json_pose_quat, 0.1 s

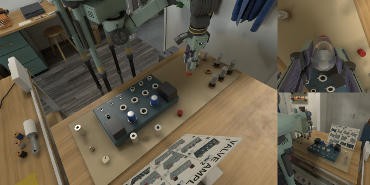R 689 48 197, 0 1 -100, 79 -61 0, 36. Base. Camera 925 -458 655, -50 38 -77, 71 70 -12
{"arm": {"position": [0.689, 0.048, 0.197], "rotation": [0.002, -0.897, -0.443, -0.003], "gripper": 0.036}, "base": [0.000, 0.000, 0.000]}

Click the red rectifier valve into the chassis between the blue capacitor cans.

{"arm": {"position": [0.677, -0.021, 0.216], "rotation": [0.000, -0.874, -0.485, 0.001], "gripper": 0.026}}
